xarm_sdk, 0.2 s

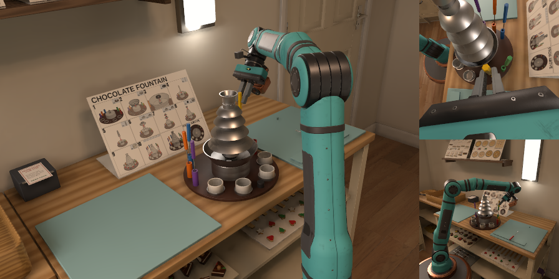R 555 -371 215, 0 62 -79, 100 0 0, 12. Camera -136 676 729, 56 -69 -47, -79 -61 -5
arm.set_servo_cartesian([555.0, -370.7, 214.9, -179.9, -38.1, 90.0])
arm.set_gripper_position(96)

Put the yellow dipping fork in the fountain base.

arm.set_servo_cartesian([555.0, -370.7, 213.2, -180.0, -38.1, 90.1])
arm.set_gripper_position(50)
